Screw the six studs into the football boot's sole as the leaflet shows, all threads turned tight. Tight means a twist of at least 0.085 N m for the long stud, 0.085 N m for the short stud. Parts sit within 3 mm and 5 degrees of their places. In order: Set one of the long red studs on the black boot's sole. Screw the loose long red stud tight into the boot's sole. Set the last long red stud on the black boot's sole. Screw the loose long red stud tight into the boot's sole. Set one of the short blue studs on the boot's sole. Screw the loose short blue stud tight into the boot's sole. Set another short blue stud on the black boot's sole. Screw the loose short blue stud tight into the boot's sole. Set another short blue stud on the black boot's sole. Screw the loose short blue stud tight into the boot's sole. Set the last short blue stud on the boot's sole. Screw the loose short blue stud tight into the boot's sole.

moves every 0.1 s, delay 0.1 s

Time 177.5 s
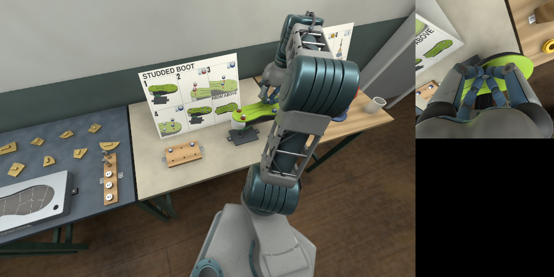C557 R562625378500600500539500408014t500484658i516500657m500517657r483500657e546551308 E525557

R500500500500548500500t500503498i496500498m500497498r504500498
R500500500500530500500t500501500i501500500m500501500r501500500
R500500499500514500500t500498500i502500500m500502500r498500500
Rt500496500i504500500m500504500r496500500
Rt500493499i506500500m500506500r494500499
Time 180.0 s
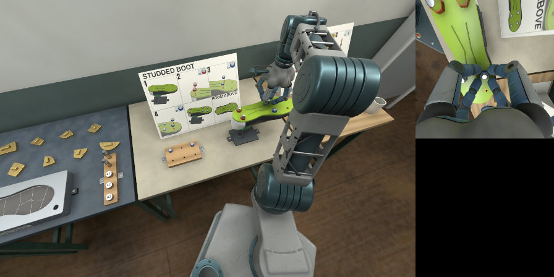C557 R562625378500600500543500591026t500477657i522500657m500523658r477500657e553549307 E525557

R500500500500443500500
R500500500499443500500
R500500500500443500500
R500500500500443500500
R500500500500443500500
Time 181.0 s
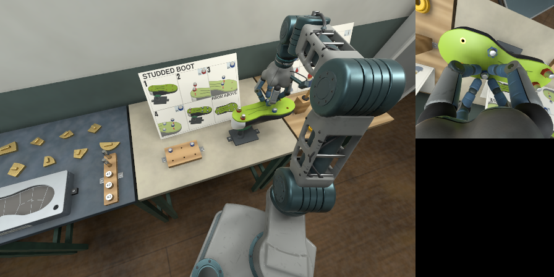C557 R562625378500600500400500494026t500477657i522500657m500523658r477500657e562550307 E525557

R500500499500443500500
R500500500500443500500
R501500500500443500500
R501500500500442500500
R500500500500445500500t500505500i495500500m500494500r505500500
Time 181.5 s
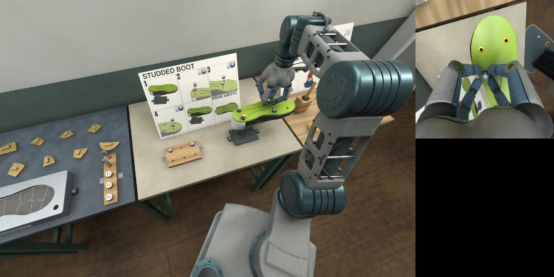C557 R562625378500600500454500411026t500477657i522500657m500523658r477500657e566551307 E525557

R500500500500461500500
R500501500500479500500t500505500i495500500m500494500r505500500
R500500500500491501500t500505500i495500500m500494500r505500500
R500500500t500505500i499500500m500499499r501500500
Rt500502498i496500498m500495497r504500498
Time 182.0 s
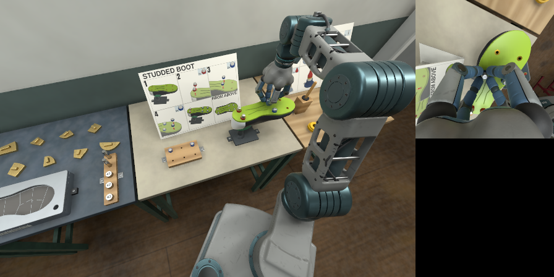C557 R562625378500600500492500400016t500483658i518500658m500518659r482500658e567551307 E525557

Rt500505497i492500496m500490495r508500496
Rr508500496
R500500500500513500500m500491496
R500500500500534500500t500504498
R500500500500551500500
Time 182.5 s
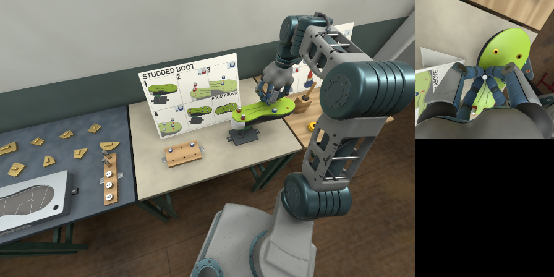C557 R562625378500600500470500404014t500483657i517500657m500517658r483500657e567551307 E525557

R500500500500557499500
R500500500500558499500
R500500500500557500500e489498500
R500500500500557500500
R500500500500558500500
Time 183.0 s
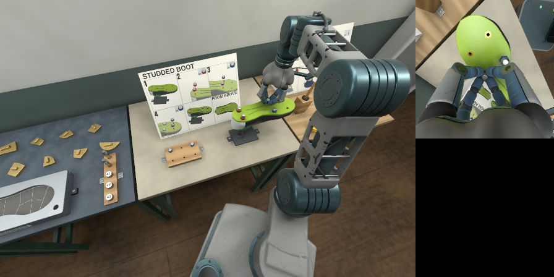C557 R562625378500600500403500476014t500483657i517500657m500517658r483500657e562550306 E525557

R500500500500558500500
R500500500500557500500
R500500500500557500500
R500500500500557500500
R500500500499557500500
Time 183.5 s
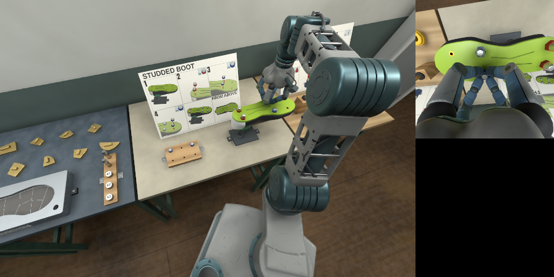C557 R562625378500600500430500571014t500483657i517500657m500517658r483500657e558549306 E525557

R500500500499558500500
R500500500500558500500
R500500500500557500500
R500500500500557500500
R500500500500557500500
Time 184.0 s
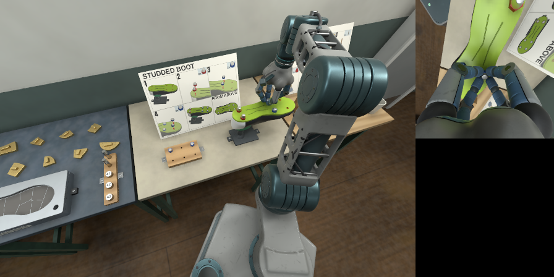C557 R562625378500600500526500597014t500483657i517500657m500517658r483500657e554550307 E525557

R500500500500557500500
R500500500500558500500
R500500500500558500500
R500500500500557500500
R500500500500557500500
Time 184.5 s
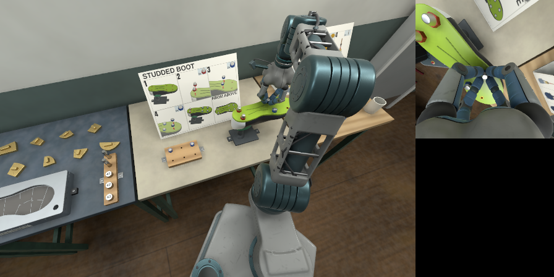C557 R562625378500600500596500527014t500483657i517500657m500517658r483500657e550550308 E525557

R500500500500557499500
R500500500500558499500
R500500500500558500500
R500500500500557500500
R500500500500557500500
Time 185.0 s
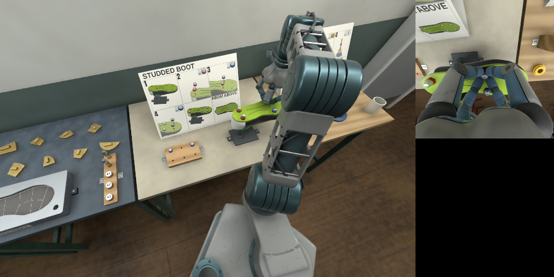C557 R562625378500600500573500431014t500483657i517500657m500517658r483500657e547551308 E525557

R500500500500557500500
R500500500500558500500
R500500500500548499500t500502499i496500498m500496498r503500498
R500500500500530499500t500501500i501500500m500501500r501500500
R500500500500514500500t500498500i502500500m500502500r498500500
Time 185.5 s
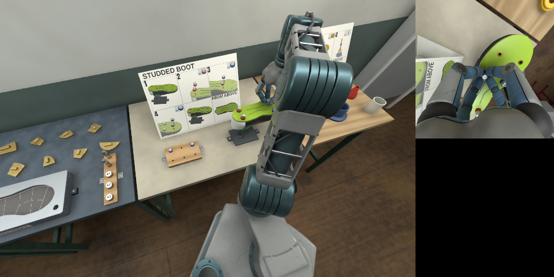C557 R562625378500600500494500400015t500483657i517500658m500518658r482500657e545551309 E525557

R500500500500505500500t500496500i504500500m500504500r496500500
Rt500495500i504500500m500504500r496500500
Rt500497500
Rt500498500
R501499500500496500500
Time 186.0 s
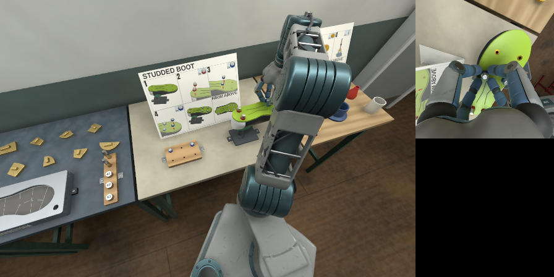C557 R562626378500600500490500401024t500478657i522500658m500522658r478500658e544552309 E525557

R500499500500477500500
R500499500500456500500
R500499500500444500500
R501499500500442501500
R500500500500442501500
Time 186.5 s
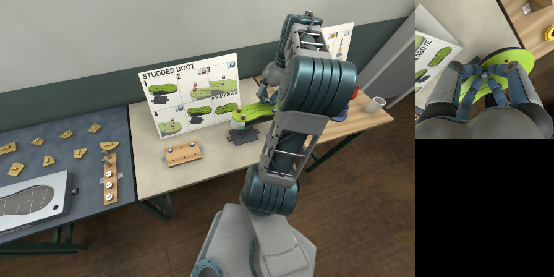C557 R562625378500600500559500419025t500478657i522500658m500522658r478500658e547551308 E525557

R500500499500442500500e503499499
R500500499500442500500
R500500500500442500500
R501500500500442500500
R500500500500442500500
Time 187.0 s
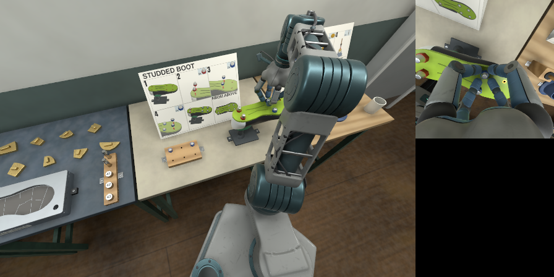C557 R562625378500600500599500511025t500478657i522500658m500522658r478500658e549550307 E525557

R500500500500442500500
R500500500500442500500
R500500500499442500500
R500500500499442500500
R500500500500442501500
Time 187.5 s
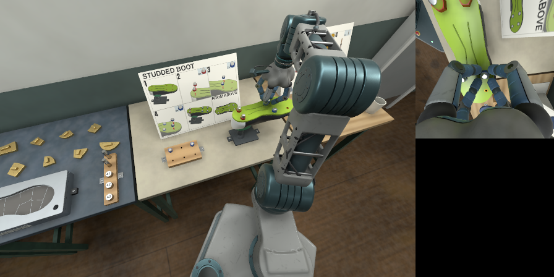C557 R562625378501600500540500592025t500478657i522500658m500522658r478500658e553549307 E525557

R501500500500442501500
R500500500500443500500
R500500500500443500500
R500500500500442500500
R501500500500442500500
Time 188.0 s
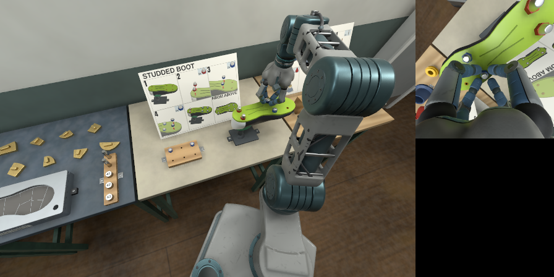C557 R562625378500600500441500581025t500478657i522500658m500522658r478500658e558549307 E525557

R500500500500442500500
R500500500500442500500
R500499500500442500500
R500499500500442500500
R500500500500442500500
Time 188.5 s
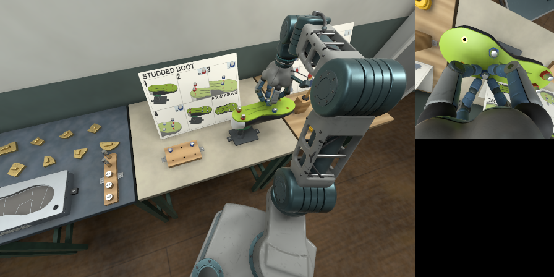C557 R562625378500600500401500489025t500478657i522500658m500522658r478500658e563550307 E525557

R500500499500443500500
R500500500500443500500
R500500500500442500500
R500501500500442500500
R501502500500445500500t500505500i494500500m500494499r505500500
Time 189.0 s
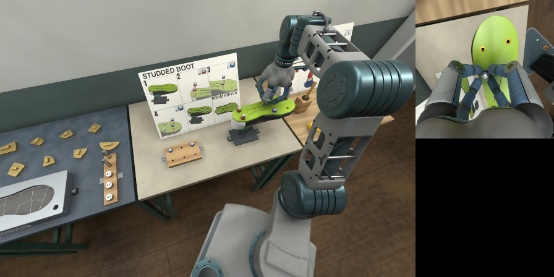C557 R562625378500600500468500405025t500478657i522500658m500522658r478500658e566551307 E525557

R500502500500460501500
R500501500500478501500m500494500r505500500e512504500
R500501500500491500500t500505500i494500500m500495500r505500500
Rt500502499i496500498m500497498r503500498
R500501500t500506497i490500495m500490495r510500495
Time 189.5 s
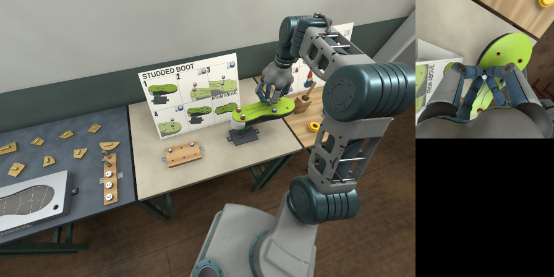C557 R562626378500600500498500400016t500483658i517500659m500518658r482500658e569552307 E525557

Rt500510494i483500490m500484490r517500490
Rt500511494i482500490m500482490r518500490
R500500500501513500500t500507497i488500494m500488494r512500494
R500500500501535500500
R500500500500551500500t500507496i487500493m500487493r513500493
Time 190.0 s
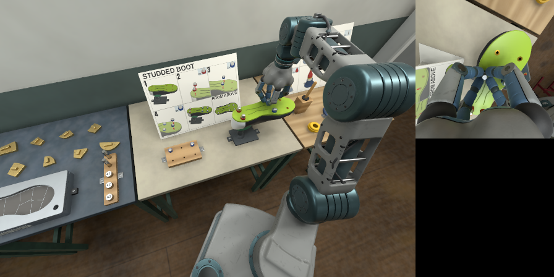C557 R562626378500600500476500403014t500483657i516500657m500516657r483500657e569552306 E525557

R500500500500556500500t500509495i485500492m500485492r515500492
R500500500500557500500t500510495i483500491m500484491r516500491
R500500500500557500500t500510495m500483491r517500491
R500500500500557500500
R500500500500557500500
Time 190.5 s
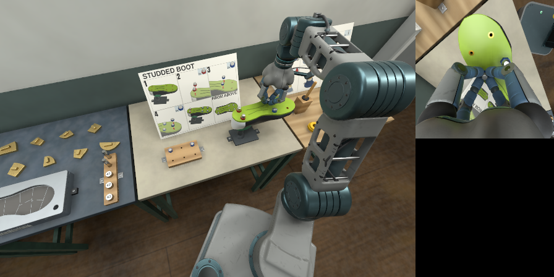C557 R562626378500600500405500469013t500484656i516500657m500516657r483500657e566551306 E525557

R500500500500557500500
R500500500500557500500
R500500500500558500500
R500500500500558500500e497500501
R500500500500557500500
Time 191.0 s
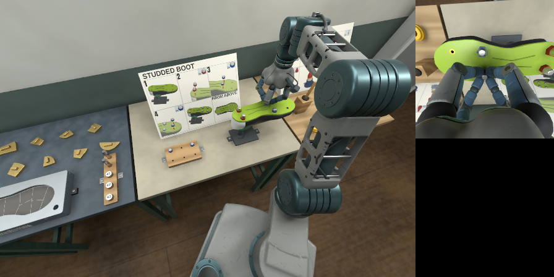C557 R562626378500600500425500566013t500484656i516500657m500516657r483500657e564550306 E525557

R501500500500557500500
R500500500500557500500
R501500500500557500500
R501500500500557500500
R500500500500557500500
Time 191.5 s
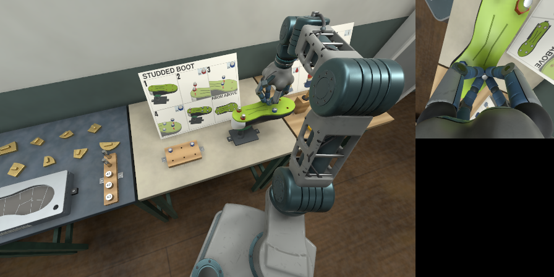C557 R562626378500600500528500596013t500484656i516500657m500516657r483500657e560550307 E525557

R500500500500557500500
R500500500500557500500
R500500500500557500500
R500500500500557499500
R500501500500557499500
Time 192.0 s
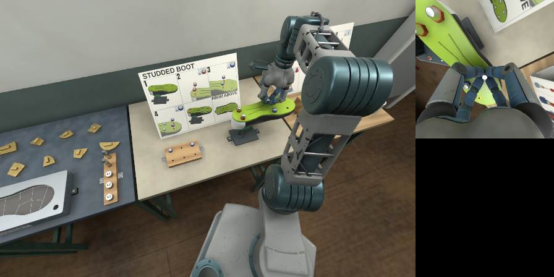C557 R562626378500600500593500536013t500484656i516500657m500516657r483500657e556550307 E525557

R500501500500557500500
R500501500500557500500
R500501500500558500500
R500501500500558500500
R500501500500557500500
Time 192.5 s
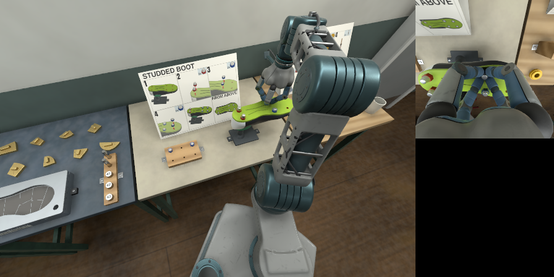C557 R562626378500600500578500438013t500484656i516500657m500516657r483500657e552550307 E525557

R500501500500553500500
R500502500500548500500
R500502500500541500500
R500502500499534500500
R500502500499526500500t500509496i483500491m500483491
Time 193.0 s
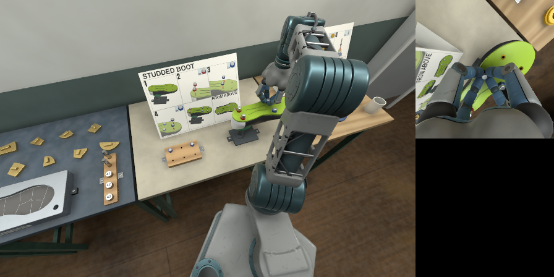C557 R562626378500600500509500400013t500484656i516500657m500516657r483500657e549550308 E525557

R500502501500520500500e492502503
R500502500500514500500e485505503
R500502500500508500500
hold
hold
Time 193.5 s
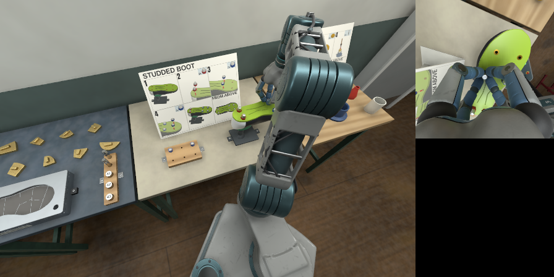C557 R562625378500600500487500401011t500485656i516500657m500516657r483500657e545551309 E525557

R500501500t500507497i484500491m499485492r516500492
R500499500t500503499i492500497m500493497r507500497
R500495500t500499500i501500500m500501500r499500500
R500491500
R500486501t500496500i506500501m500506501r494500501
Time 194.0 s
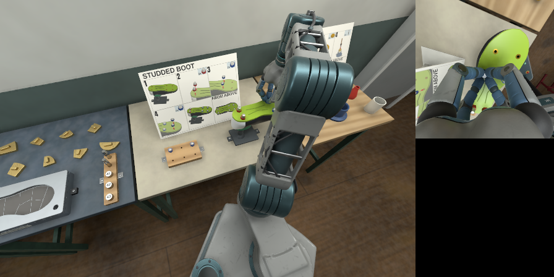C557 R562623378500600500487500401010t500485656i515500657m500514656r484500657e545551308 E525557

R500482500t500488501i514500501m500514501r487500501
R500487500t500488501m500513501
R500495500t500490501
Rt500495501
Rm500502500
